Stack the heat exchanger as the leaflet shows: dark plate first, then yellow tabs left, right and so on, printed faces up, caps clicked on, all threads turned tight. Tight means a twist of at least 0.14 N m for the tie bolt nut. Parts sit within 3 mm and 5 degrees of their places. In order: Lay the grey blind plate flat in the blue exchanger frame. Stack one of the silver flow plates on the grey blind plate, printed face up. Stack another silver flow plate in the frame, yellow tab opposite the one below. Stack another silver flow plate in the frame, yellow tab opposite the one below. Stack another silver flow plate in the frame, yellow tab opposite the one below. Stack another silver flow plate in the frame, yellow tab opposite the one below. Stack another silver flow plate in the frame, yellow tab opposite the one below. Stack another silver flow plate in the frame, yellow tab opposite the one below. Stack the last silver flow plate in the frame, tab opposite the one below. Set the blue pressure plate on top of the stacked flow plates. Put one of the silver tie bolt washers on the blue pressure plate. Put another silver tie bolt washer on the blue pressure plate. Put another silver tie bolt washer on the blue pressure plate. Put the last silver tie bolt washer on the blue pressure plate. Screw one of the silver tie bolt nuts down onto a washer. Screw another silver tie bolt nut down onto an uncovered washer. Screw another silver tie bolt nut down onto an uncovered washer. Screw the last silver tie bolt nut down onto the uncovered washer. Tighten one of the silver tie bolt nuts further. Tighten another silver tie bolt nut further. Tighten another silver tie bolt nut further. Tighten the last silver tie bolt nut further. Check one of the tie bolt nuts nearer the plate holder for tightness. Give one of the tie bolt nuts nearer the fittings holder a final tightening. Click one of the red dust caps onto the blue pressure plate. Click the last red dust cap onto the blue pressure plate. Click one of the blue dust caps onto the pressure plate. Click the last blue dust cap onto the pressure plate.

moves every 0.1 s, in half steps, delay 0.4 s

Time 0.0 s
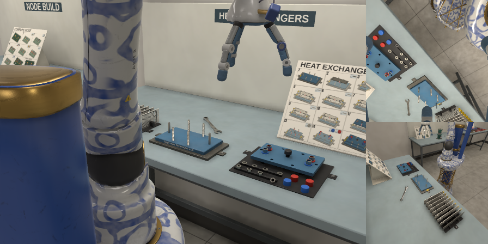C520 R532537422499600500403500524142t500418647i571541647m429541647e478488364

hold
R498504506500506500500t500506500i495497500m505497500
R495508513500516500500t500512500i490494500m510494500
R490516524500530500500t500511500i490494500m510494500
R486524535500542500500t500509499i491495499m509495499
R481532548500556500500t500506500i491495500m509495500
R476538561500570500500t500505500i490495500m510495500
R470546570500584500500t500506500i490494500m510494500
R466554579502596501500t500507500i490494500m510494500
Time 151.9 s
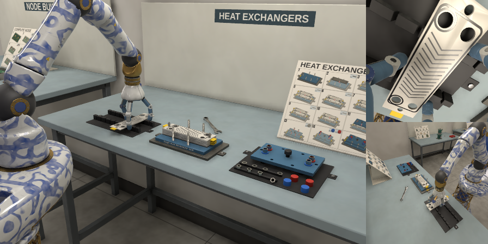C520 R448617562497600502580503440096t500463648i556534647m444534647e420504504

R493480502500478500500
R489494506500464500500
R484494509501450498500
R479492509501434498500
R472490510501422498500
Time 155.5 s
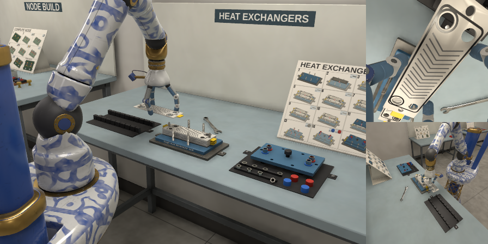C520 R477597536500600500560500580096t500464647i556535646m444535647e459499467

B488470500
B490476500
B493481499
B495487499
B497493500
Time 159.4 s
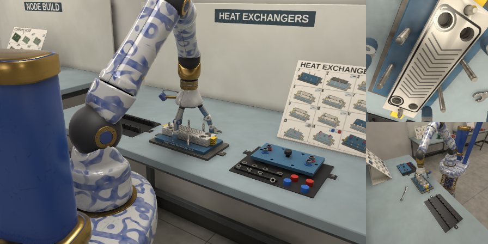C520 R503610519500600500560500580142t500421647i570540646m429541646e491504453

R500462500t500511500i489494500m511494500
R500452500t500507500i490494500m510494500
R513458494t500506500i490494500m510494500
R537480482498498499500t500505500i490494500m510494500
R564494469t500505500i490494500m510494500
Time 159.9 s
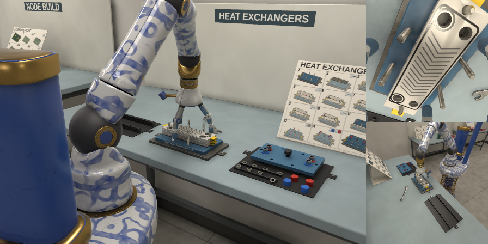C520 R503609519500600500560500580138t500425647i567539647m433539647e490503452

R585500460500500500500t500506500i490494500m510494500e533506472
R596502454t500507500i490494500m510494500
R599502451t500508500i490494497m510494498
R598502453t500509500i490494493m510494494
R597502450t500509500i490494490m510494490
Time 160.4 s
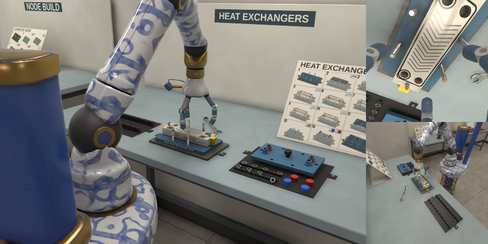C520 R510600516500600500559500581102t500437647i549528647m450529647e490500447

R599502451t500508499i489494489m511494488
R598500453t500511495i490495493m510494492
R596500452t500512490i491495496m509495496
R596502452t500511488i498499498m502499498e541530478
R593504455t500512490i497498499m504498499e542534480
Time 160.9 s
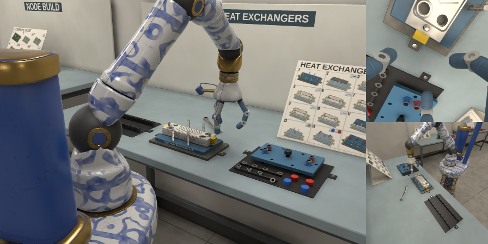C520 R536601503499600500559501581069t500450647i533519640m466519641e499504440

R588506457t500509495i498499500e537534487
R577510464t500507498e533534492
R561516470t500500502i498499499e528532494
R551520475t500499500i492495495m508496496e524530494
R543522478t500498499i499500500m500500501
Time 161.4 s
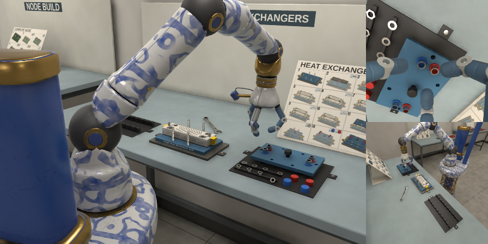C520 R562601490499600500559501581041t500468634i523513632m477513632e510511435

R529518486t500504499i501501501m499501501
R514510493
Ri502501501
R500498500m499500500
R500498500501500498500
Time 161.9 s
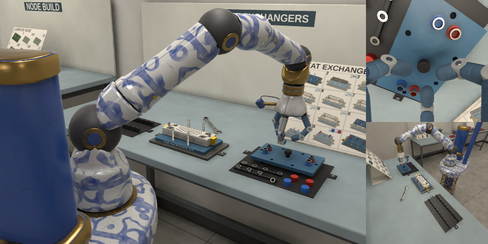C520 R578605482499600500559501581029t500472633i517510630m483510631e518520434

hold
hold
R496520500
R494538500
R494542498
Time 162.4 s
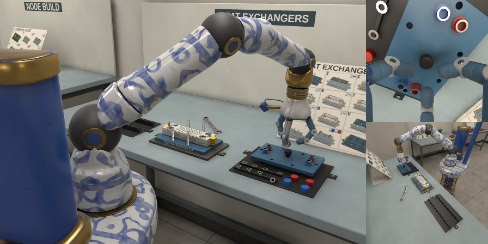C520 R580607481500600500559500581032t500476633i520512632m479512633e519521433

R498536499
R500522500
hold
hold
hold
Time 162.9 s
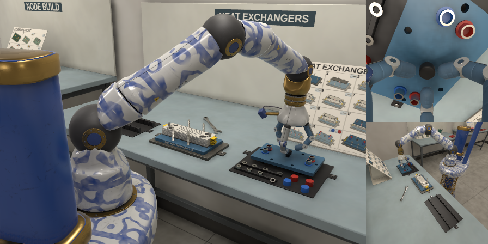C520 R579613481500600500559500581032t500476633i520512632m479512633e520523433

Rt500503500i498499500m502499500
Rt500505500i496497500m504498500
Rt500505500
Rt500504500i496497500m504498500
Rt500504500i496498500m504497500
Ri498499500m504497500
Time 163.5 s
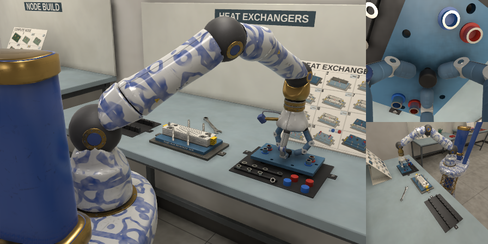C520 R579616481500600500559500581031t500477633i520512632m480512632e520524434

Rt500501500i500501500m504497500
R500500500t500500499i498499499m501500499
Rt500505496i491495495m507496495
Rt500510493i486492490m512493490
R500498500
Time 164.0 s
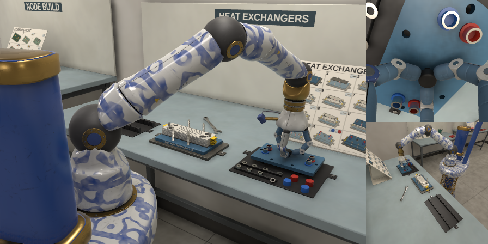C520 R579616481500600500559500581019t500483633i516509633m485508633e520524434

R500486500
R500472500t500508495
R500456500t500509494i486492489m513493490
R495444502t500511493i484490488m515492489
R477452510t500512492i483490486m517491487
R453466522
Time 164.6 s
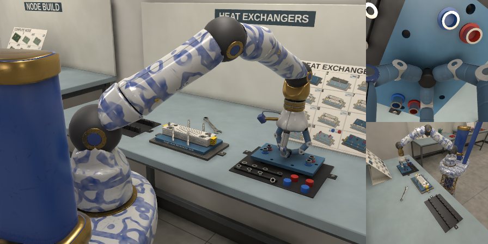C520 R579615481500600500559500581015t500484632i514508632m487507632e520524434

R430470535
R415466541e461458506
R407466545
R407468545
R406472547
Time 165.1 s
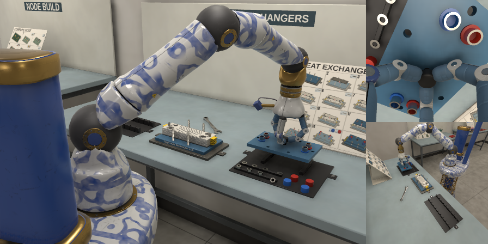C520 R574605483500600500559500581015t500485632i514508632m487507632e515517434

R406478547
R404486546
R402492547499500502500
R404494548e473488519
R404496546
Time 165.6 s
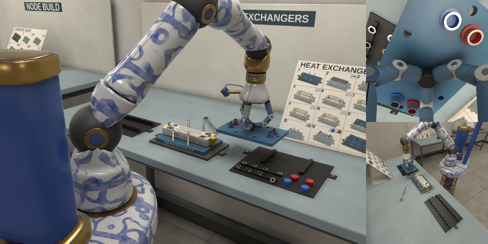C520 R550598495501600500559500581015t500485632i514508632m487507632e503506436

R404496546
R406494547i484489487m517492487
R420498539
R437502529
R453510520
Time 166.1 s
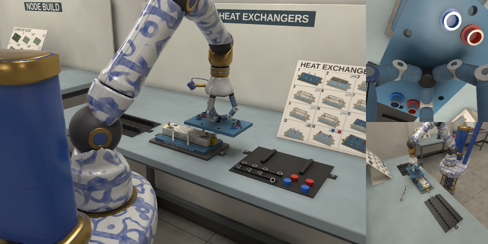C520 R525597508501600500559500581015t500485632i514508632m487507632e494501442

R468514515
R484510507
hold
hold
R500494500499500502500
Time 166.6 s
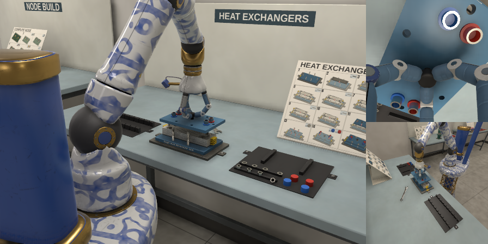C520 R505599518501600500559500581015t500484632i514508632m487507632e487500448

hold
R500496500
hold
R500498500
R503500499501500503500
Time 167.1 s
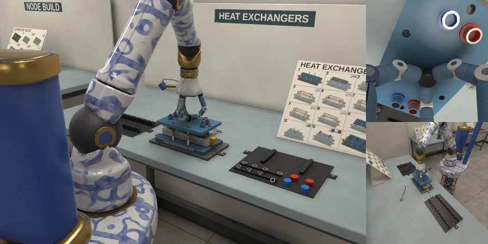C520 R503601519500600500559500581015t500484632i514508632m487507632e488500449

R503502499
R501502498501498503500
R500504500
R500506500
R500506500
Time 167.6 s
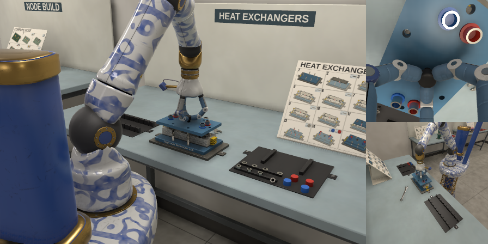C520 R503601519499600500559501581015t500484632i514508632m487507632e488501449

R500506500
R500506500
R500508500
R501508498
R501506498
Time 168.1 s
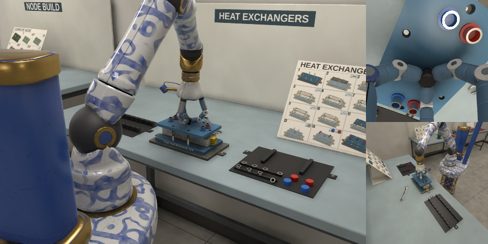C520 R503604519498600500558501581015t500484632i514507632m487507632e489502450

R500506500
R500506500
hold
hold
R500496500
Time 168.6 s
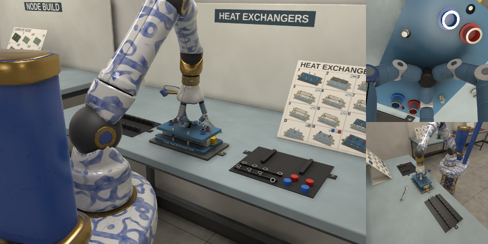C520 R503607519498600500558501581015t500484632i514507632m487507632e490503451

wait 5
R500500500t500506496i491494494m509496494
Rt500499500i499500500m501500500
R500498500i501500500m499500500
R500498500t500499500i501501500m499501500
R498496499t500499499i501501499m499501499
R500492500t500498499i502501499m498501499
R500482500t500497499i502501499m498501499
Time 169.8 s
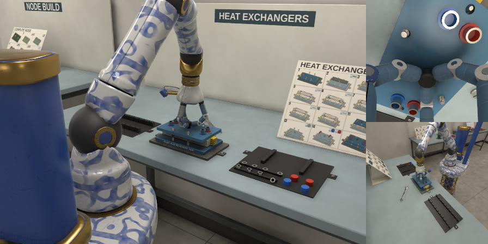C520 R503607519498600500558501581016t500483632i515508632m487507632e490503451

R501474498500502500500t500498500m498501500
R507480492498510499500t500499501i501501501m498502501
R517490485498520499500
R527494474500532500500
R538492463500544500500
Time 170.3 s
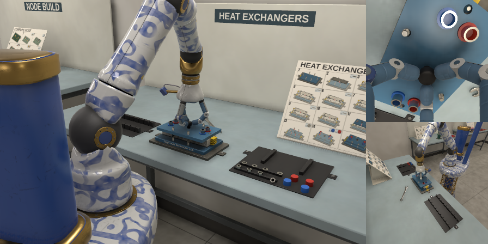C520 R503605519498600500558501581022t500480632i517509632m484508631e490502450

R549492453497558501500
R558492446497570501500
R569498435498584499500
R577502425496592499500
R577506425496592499500e507496477
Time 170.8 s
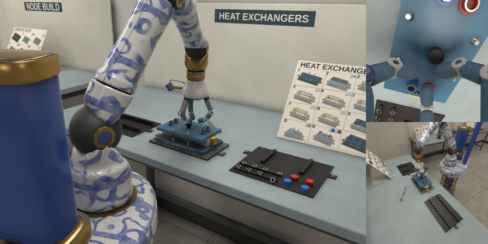C520 R509601513498600500576501565025t500479632i519510633m483510632e488499447

R570506431498586499500
R560504440498574499500
R552504450498562499500
R544512459499548497500
R536522465499534497500
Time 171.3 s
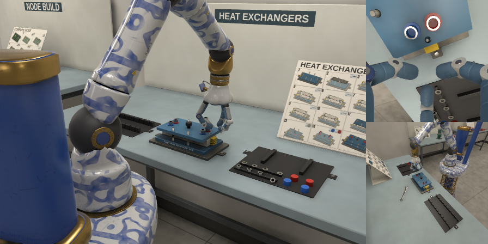C520 R527601496498600500600502494025t500479632i519510633m483510632e487497440

R530538469498520499500
R528552472500508500500
R524554477
R517546483
R508526490
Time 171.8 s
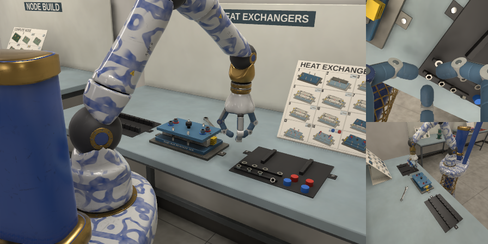C520 R540604483499600500583501444025t500479632i519510633m483510632e490497438

R503508497
hold
hold
R497512501t500502500i498499500m501499500
R493524502499502497500t500504498i495498497m504498498
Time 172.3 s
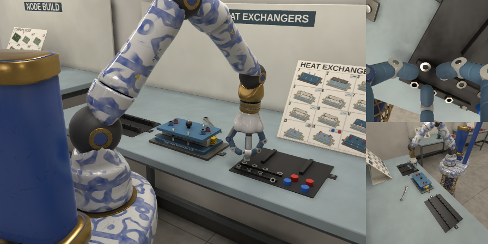C520 R546616477499600500581501441025t500479632i519510633m483510632e497502439

R495526502t500502500i498499500m501499500
R497520501500500500500t500501499i497499498m502499499
Rt500505498i493496496m506496496
R500502500t500499500i500500501m500500501
Rt500502500i496498499m504498499
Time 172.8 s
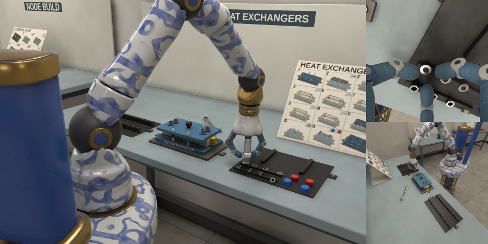C520 R545619477500600500580500441022t500481632i517509632m484510632e498503440

Rt500499502i502501503m498501503
Rt500501500i499499500m501499500
R500502500t500499501i502501502m498501502
Ri502501501
hold
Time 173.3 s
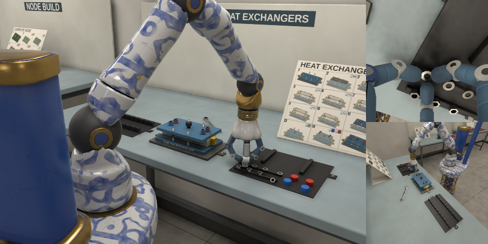C520 R545621478500600500580500440014t500484631i512507631m488507631e499504441

hold
R500502500
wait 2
Rt500502501i498499500m502499500
Rt500504501i496498500m504498500
Rt500504501m504498500
Rt500504501i496498500m504498500
Rt500499501i499500500m501500500
Rt500501499i497498498m503498498
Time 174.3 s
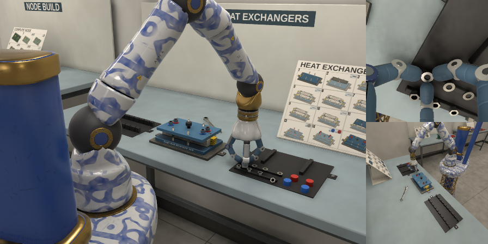C520 R545622478500600500580500441016t500484632i514508633m486508633e499504441

R500502500t500502498i495497496m505497496
R497490501
R496472505500502500500m505498497e489488489
R490446515500506500500e475478488
R481424527500512500500e460470493
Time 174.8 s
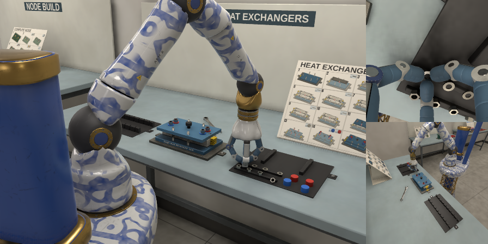C520 R545622478500600500580500440010t500487633i511507633m489506633e499504441

R464414548500518500500e450470502
R447418567500524500500e451476511
R433448587499526502500
R423482601499526502500
R419500608499526502500
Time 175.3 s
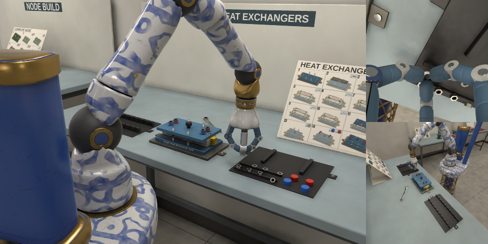C520 R542611481500600500578500437009t500487632i511506633m489506633e493500439

R416500609500526500500
R417500605500526500500
R423502603502526501500
R434506586502524501500
R448512566502518501500e493522538
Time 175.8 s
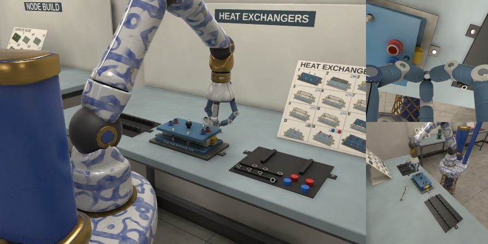C520 R527600501500600500563500422009t500487632i511506633m489506633e484498448

R465520544502512501500
R477526530502510501500
R488518515
hold
hold
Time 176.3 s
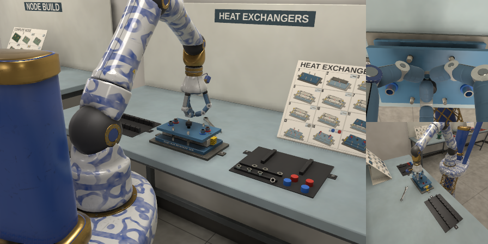C520 R506601529500600499542499409009t500487632i511506633m489506633e479503462

R502500501500500500500
hold
R500500500
Rt500502498i495498497m505499497
R500504500
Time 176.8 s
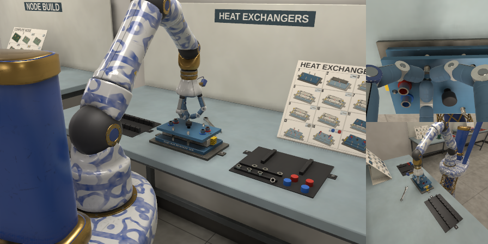C520 R503605533500600500538500407009t500487632i511506633m489506633e479506465

R499508502
R499510502
R500510500
R500512500
R500512500m505499497
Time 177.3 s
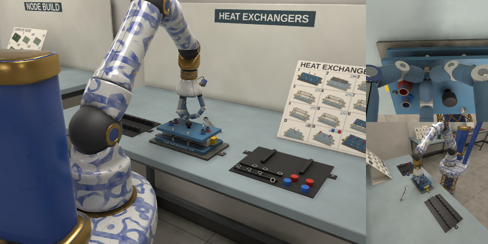C520 R503605533500600500538500407009t500487632i511506633m489506633e479506465

hold
hold
hold
Rt500501499i498499498m502499498
R500498500t500499500i499500500m500499500
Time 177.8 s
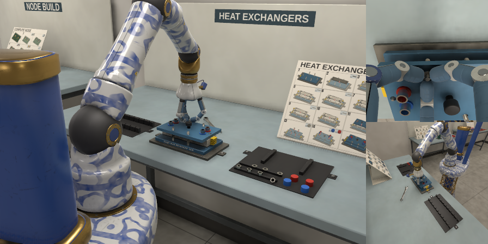C520 R503608533500600500538500407009t500487632i511506633m489506633e479507467

R500496500i501501500m499500500
R500492500t500498500i502501500m498501500
R500476500t500497500i503501500m498502500
R503460497t500498500i503501500m497502500
R517466479500494500500m498501500
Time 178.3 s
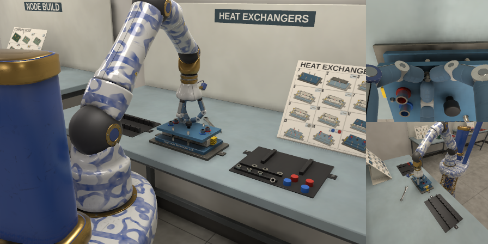C520 R503608533500600500538500407010t500487632i511506633m489507633e479507467

R537484456500486500500i501501500
R558490430500480500500t500500501
R574490411500476500500
R580494401500472500500
R584498398498470499500
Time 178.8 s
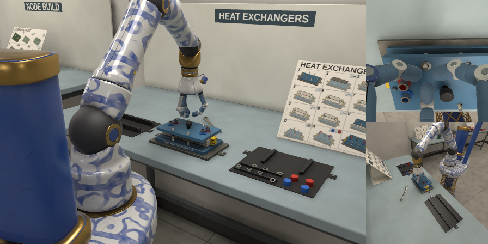C520 R505602532500600500540500408016t500484632i514508633m486508633e478504464

R584502398498472499500
R583504399498472499500e531494450
R584504398500470500500
R582508401500472500500
R570516416498478499500
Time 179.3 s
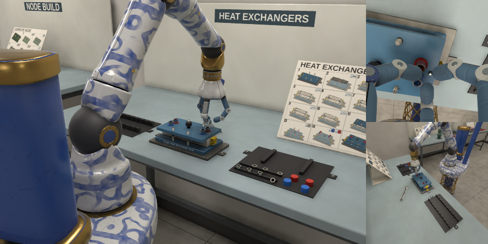C520 R523600508500600501560500420017t500484633i515508633m486508633e483499450

R557526432498484499500
R541542450498490499500
R527552464
R519552473501498498500
R516546481
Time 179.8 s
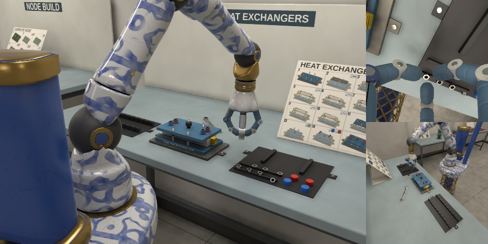C520 R544603482500600500577501437017t500484633i515508633m486508633e492498438

R509526488
hold
R498500499
hold
R499502502
